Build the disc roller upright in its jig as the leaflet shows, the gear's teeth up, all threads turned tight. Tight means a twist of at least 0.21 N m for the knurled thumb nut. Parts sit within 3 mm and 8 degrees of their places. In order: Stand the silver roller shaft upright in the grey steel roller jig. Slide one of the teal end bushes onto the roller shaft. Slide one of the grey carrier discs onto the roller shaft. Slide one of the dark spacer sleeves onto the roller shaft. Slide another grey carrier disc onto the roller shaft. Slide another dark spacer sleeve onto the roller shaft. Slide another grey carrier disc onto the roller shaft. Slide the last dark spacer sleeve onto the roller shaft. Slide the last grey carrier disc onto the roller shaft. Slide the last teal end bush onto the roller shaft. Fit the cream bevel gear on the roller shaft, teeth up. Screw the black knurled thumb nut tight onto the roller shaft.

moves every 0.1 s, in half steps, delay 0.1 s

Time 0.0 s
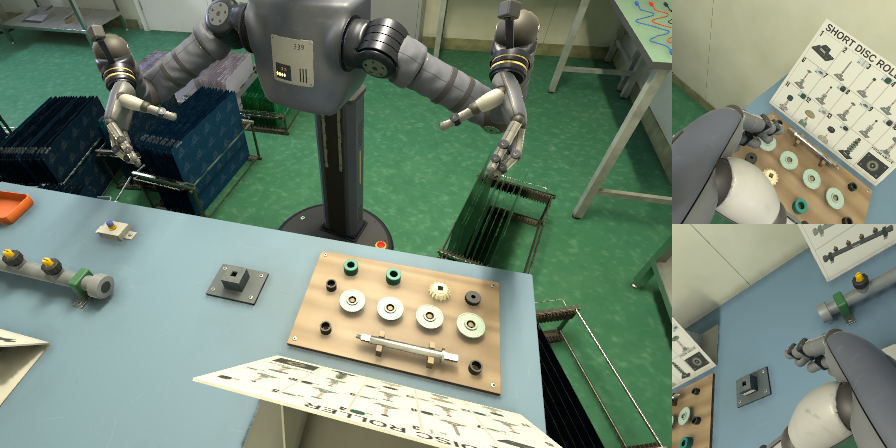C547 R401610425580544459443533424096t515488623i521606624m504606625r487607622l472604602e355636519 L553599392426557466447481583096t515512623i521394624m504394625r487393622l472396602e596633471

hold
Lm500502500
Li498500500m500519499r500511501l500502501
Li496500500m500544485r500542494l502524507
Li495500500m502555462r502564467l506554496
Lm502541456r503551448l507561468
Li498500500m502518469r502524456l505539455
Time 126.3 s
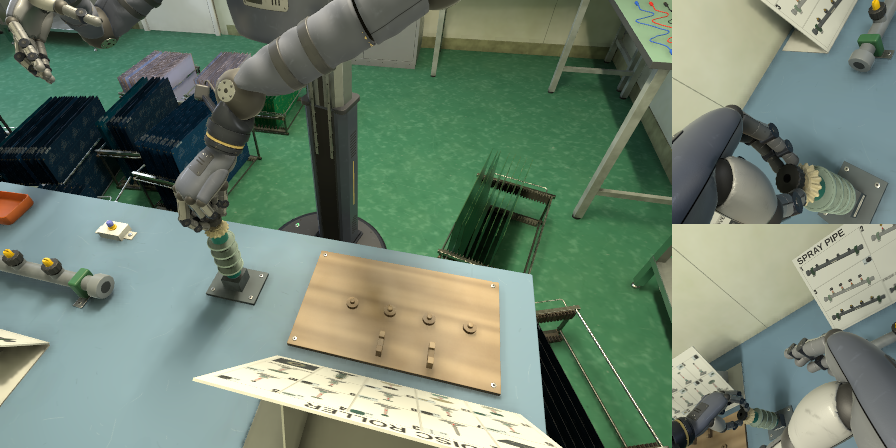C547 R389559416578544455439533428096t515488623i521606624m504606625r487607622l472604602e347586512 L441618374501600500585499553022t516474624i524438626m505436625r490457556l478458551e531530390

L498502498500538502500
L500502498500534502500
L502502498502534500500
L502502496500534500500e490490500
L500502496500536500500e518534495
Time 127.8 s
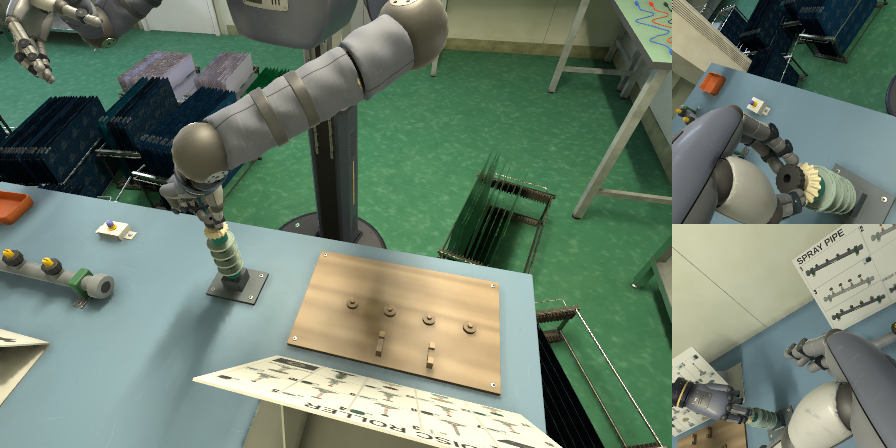C547 R389559416578544455439533428096t515488623i521606624m504606625r487607622l472604602e348586512 L441618374499600500544500410021t515473625i524438626m505436625r490457556l478458551e517550387

L500502500500610498500t500483495
L500502500500610498500e391502514
L500502500498610496500
L502502498498610496500
L502502498498594496500e437492516
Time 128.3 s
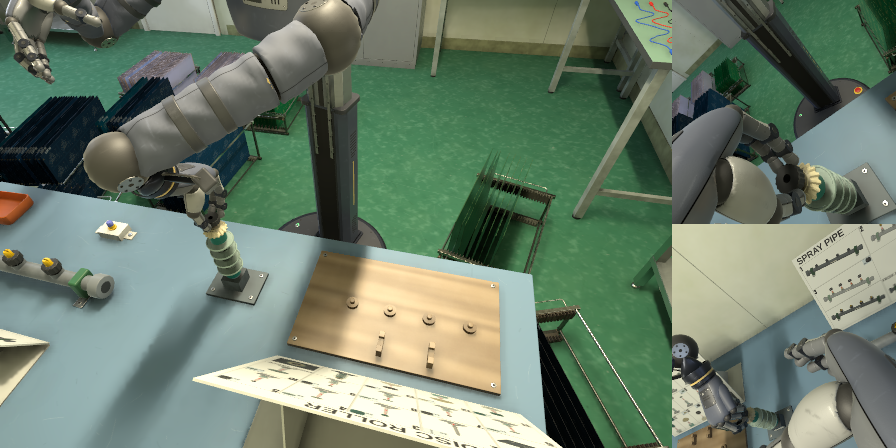C547 R389559416578544455439533428096t515488623i521606624m504606625r487607622l472604602e348586513 L441618374499600501455500411021t515473624i524438626m505436625r490457556l478458551e491551390

L500502500498552498500
hold
hold
hold
L500500498t500490497i499506498m500504498
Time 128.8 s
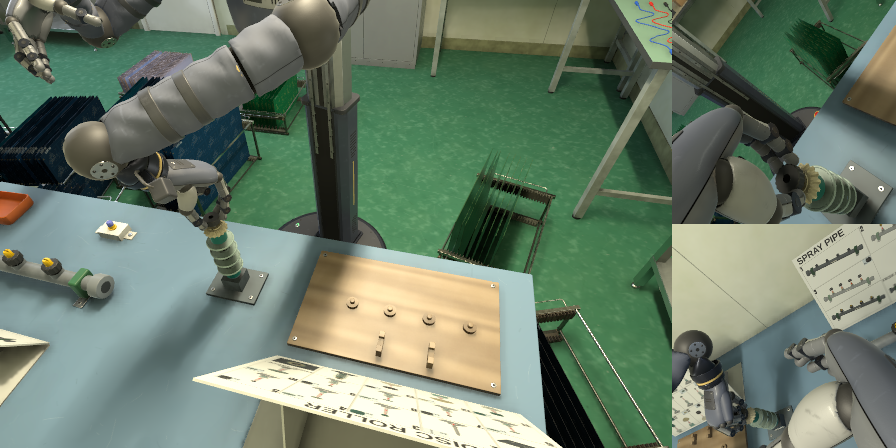C547 R389559416578544455439533427096t515488623i521606624m504606625r487607622l472604602e348586513 L441618374499600501436500423021t515473624i524438626m505436625r490457556l478458551e488549391

L498500498t500498500i500501500m500501500
L498500498498498498500t500501500i500499500m500499500
L500498498500490498500t500502500i500497500m500497500
L500500498500454500500t500503500i500496500m500496500
L500500498500414500500t500505500i500491500m500494500r500501501l500501501e550506488
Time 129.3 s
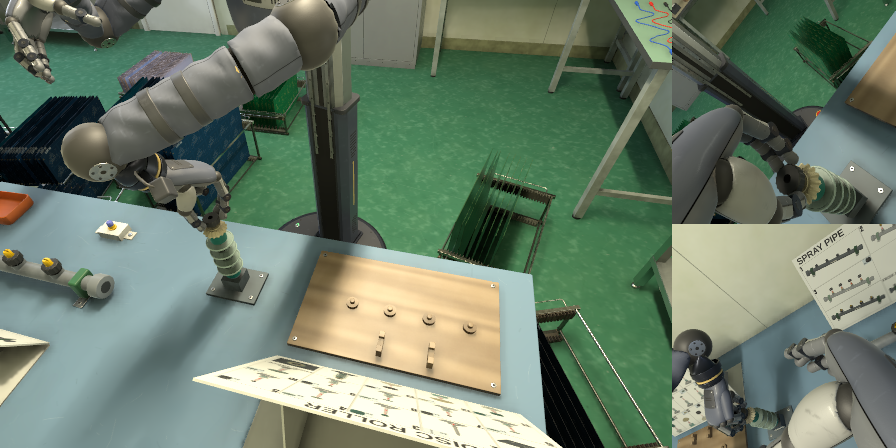C547 R388559416578544455439533428096t515488623i521606624m504606625r487607622l472604602e348586513 L441618373500600500456500410029t515477625i524434626m505432625r490457556l478458551e489550391

L502500498500394500500t500503500i500491500r500500503
L504498498500390500500t500501500i500495500m501497500r500501504l500501504
L504498500500390500500r500503504l501502506e609494485
L502498500500392502500r500502506
L500498502500392502500i500501500r500500504l500500503e612484500
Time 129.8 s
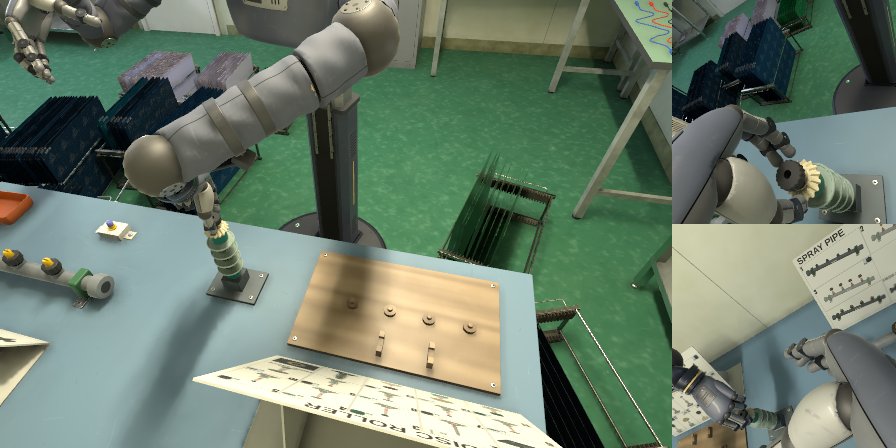C547 R389559416578544455439533427096t515488623i521606624m504606625r487607622l472604602e348585513 L441618373501600500554499416036t515479625i524427626m506428626r490460563l478461557e514550387

L500498502500392502500r500500504l500500502
L500498500500400502500
Re498500500 L500498500500408502500l501501502e566464510
L500498502500422502500r500500501
L500498502500442502500
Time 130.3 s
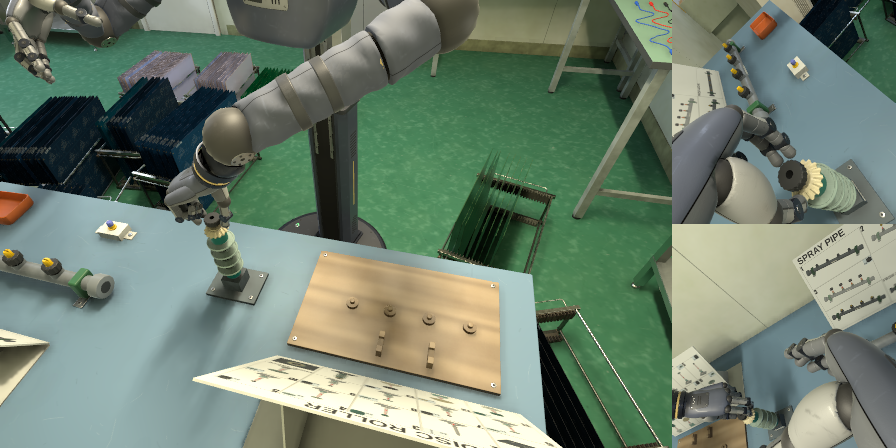C547 R389559416578544455439533427096t515488623i521606624m504606625r487607622l472604602e347585513 L441618373500600500598500480036t515479625i524428626m506428626r490460566l479461559e534542389

L498500502500454500500e504456504
L500500502500456500500e488438504
L500500500500458500500
L500500500500458500500e480452503
L500500502500458500500e492480502
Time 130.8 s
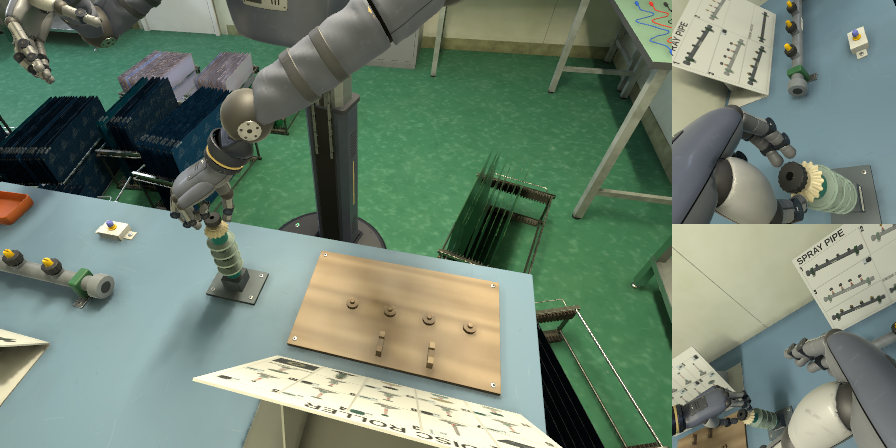C547 R389559416578544455439533428096t515488623i521606624m504606625r487607622l472604602e347585513 L441618373500600500598500522036t515479625i524428626m506428626r490460566l479461560e531528390

L500500504500460500500e510510500
L500500500500460500500e520534499
L502500498500458500500e518548497
L500500498500452500500e514554496
L500500498500428500500e492560494
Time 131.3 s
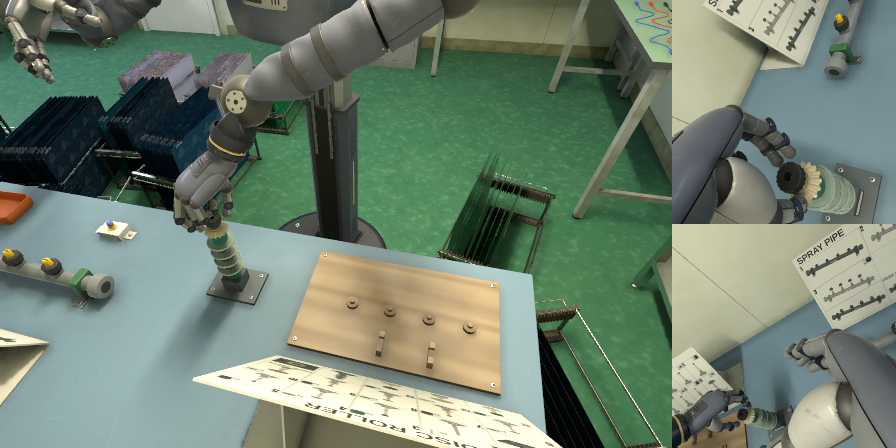C547 R389559416578544455439533427096t515488623i521606624m504606625r487607622l472604602e347585513 L441618373500600500581500558036t515479625i524428626m506428626r490460566l479461560e535537390

L500500500500402498500
L498498500498392500500
L496500502498392500500e410518485
L498500502500392498500
Re500498504 L498500502500390498500e398508499
